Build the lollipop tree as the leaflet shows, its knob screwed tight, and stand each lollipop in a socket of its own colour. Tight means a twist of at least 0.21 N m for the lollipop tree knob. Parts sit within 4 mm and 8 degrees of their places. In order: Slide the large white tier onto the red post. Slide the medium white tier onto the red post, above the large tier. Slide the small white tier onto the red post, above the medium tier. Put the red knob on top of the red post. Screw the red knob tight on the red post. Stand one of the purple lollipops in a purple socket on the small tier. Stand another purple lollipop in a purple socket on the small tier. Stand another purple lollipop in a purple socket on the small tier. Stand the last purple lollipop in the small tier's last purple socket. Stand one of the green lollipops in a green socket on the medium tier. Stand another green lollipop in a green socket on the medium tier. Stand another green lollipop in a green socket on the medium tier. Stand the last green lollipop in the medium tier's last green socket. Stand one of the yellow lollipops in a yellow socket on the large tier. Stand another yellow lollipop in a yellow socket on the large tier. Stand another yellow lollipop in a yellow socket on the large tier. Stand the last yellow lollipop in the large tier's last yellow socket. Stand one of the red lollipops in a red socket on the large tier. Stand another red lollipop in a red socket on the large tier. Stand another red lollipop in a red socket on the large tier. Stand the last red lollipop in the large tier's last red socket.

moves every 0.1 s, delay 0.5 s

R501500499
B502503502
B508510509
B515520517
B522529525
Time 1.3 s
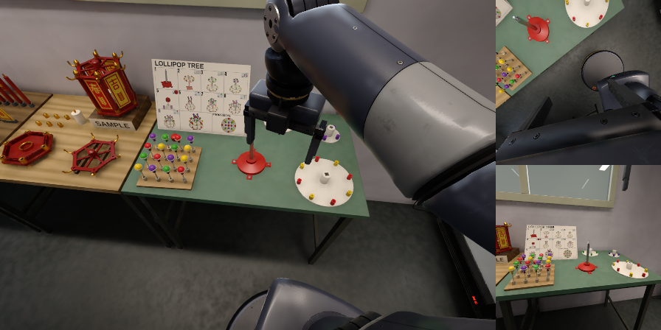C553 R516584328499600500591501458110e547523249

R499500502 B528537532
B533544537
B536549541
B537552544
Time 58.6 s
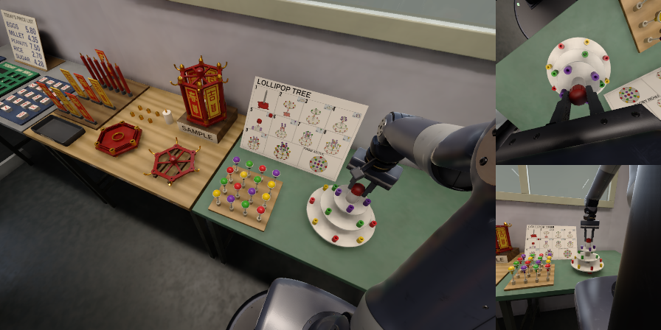C553 R579640339500600500430500571030e559529276

R500499499500559500500
R500499499500560500500
R500499499500560499500
R500499499500559499500
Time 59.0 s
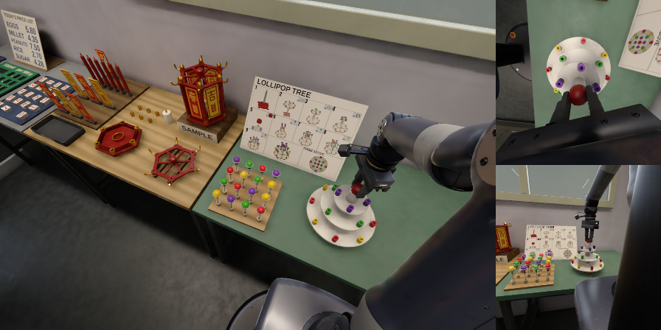C553 R579640339500600500512500599030e559529276

R500499499500560499500
R500499499500560499500
R500499499500560499500
R500499499500560499500
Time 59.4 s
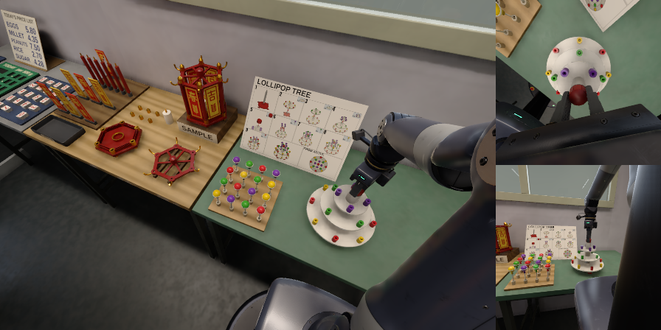C553 R579640339500600500585500553030e559529276

R500499499500560499500
R500499499500559499500
R500499499499559499500
R500499499499560499500
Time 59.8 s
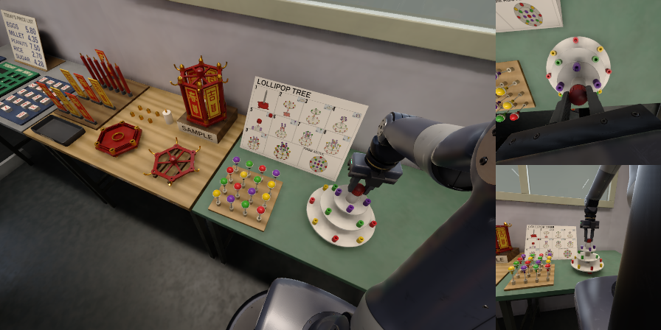C553 R579640339499600500594501467030e559529276

R500499499499560499500
R500499499499560499500
R500499499500560499500
R500499499500559500500
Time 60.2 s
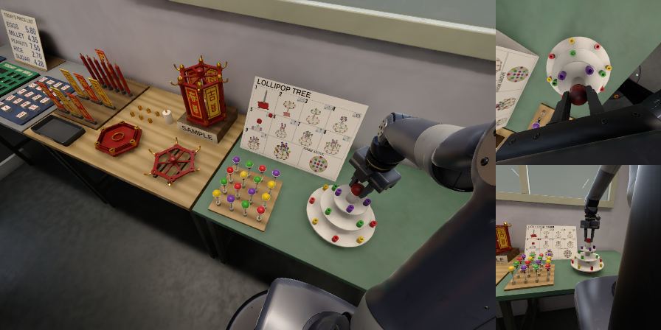C553 R579640339499600501533501405030e559529276

R500499499500559500500
R500499499500560500500
R500499499500556499500
R500499499500535499500
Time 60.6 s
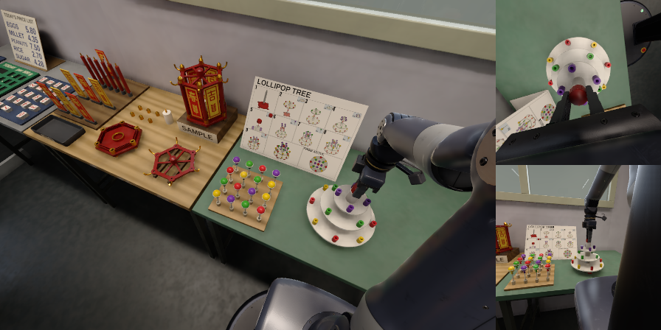C553 R579640339500600500446500416030e559529276

R500499499500513500500
hold
hold
hold
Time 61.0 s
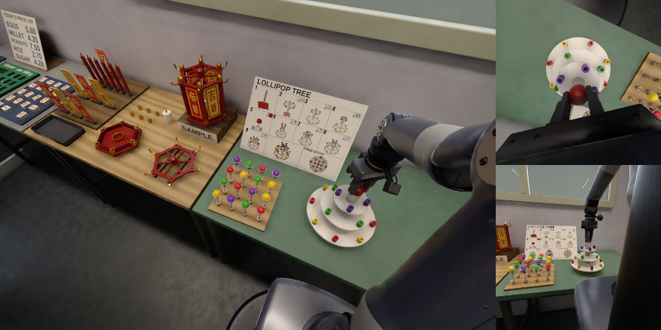C553 R579641339500600500401500488030e559529276

hold
hold
R500499498
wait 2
R500499498500500499511
hold
R500499498500500500500
hold
R500499500500488500500
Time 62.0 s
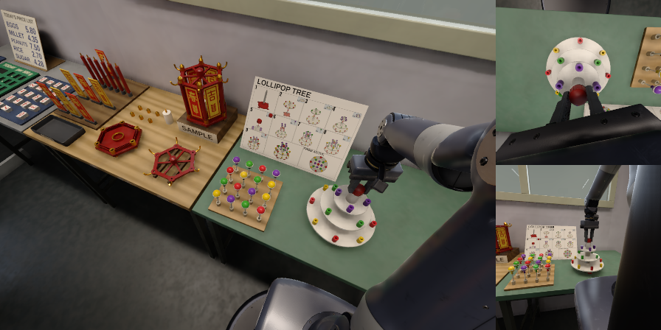C553 R579641339500600500400499509030e559529276

R500499500500466500500
R500500499500452500500
R500500499500448500500
R500499499500446501500
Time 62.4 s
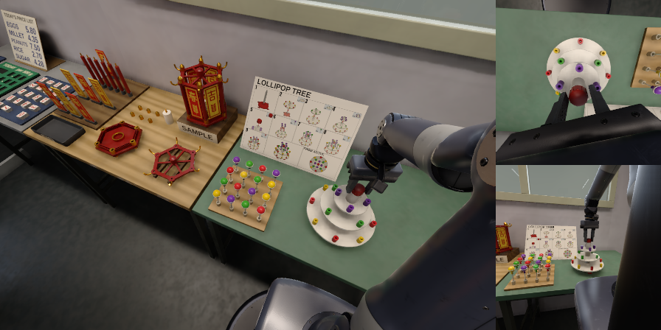C553 R579640338500600500400500509041e559529276

R501499499500446501500
R501500500500446500500
R500500500500446500500
R500500499500446501500
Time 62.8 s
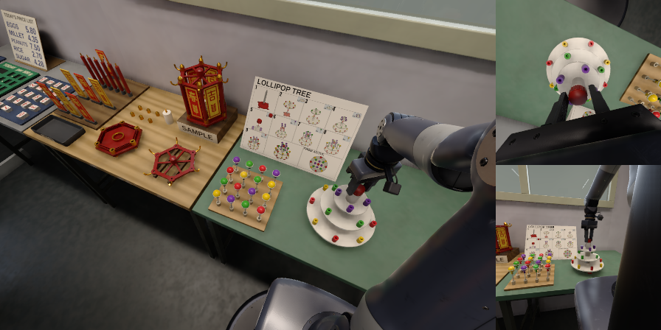C553 R579640338500600500405500467041e559529276

R500499499500447501500
R500499499500447500500
R500499499500447500500
R501500499500447500500
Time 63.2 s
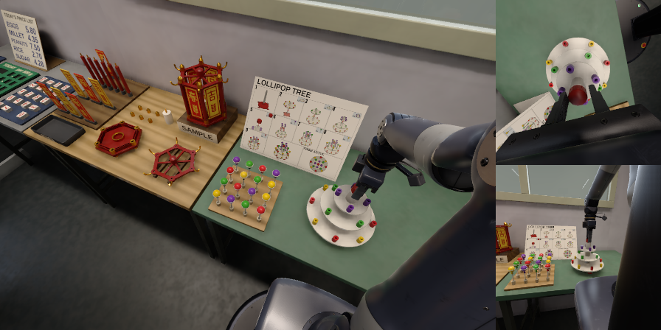C553 R579640338500600500459500409041e559529276

R501500500500447500500
R500500499500458500478
R500499499500480500500
hold
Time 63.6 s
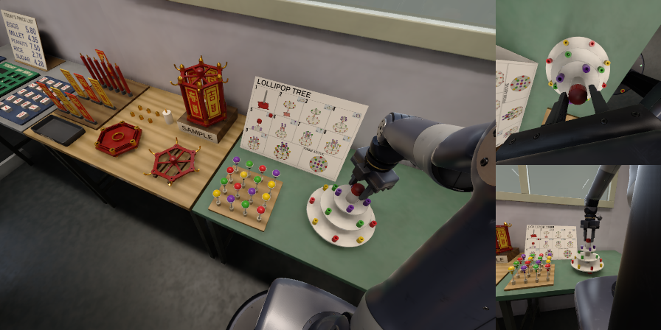C553 R579640338500600500537500407041e559529276

hold
hold
hold
R500500500500513500500
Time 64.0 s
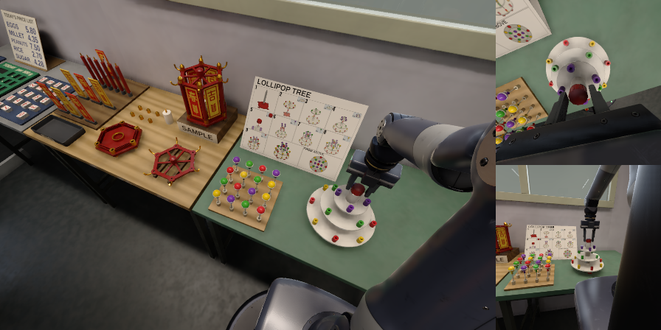C553 R579640338500600500590500456041e559529276

R500500500500537500500
R500500500500553500500
R501500499500558500500
R501500499500559500500
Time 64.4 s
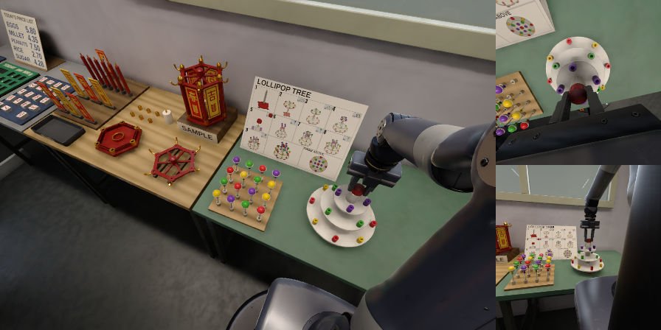C553 R579640338500600500592500460031e559529276

R501500499500559500500
R501500499500559499500
R501500498500559499500
R501500498500555499500
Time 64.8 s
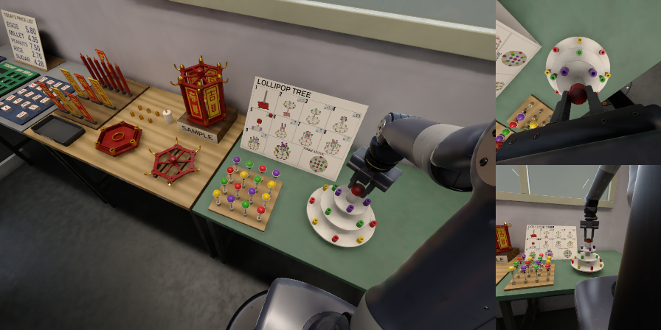C553 R579640339500600500555500417031e559529276

R501500498500548500500
R501500498500542500500
R500500498500539500500
R500500498500535500500
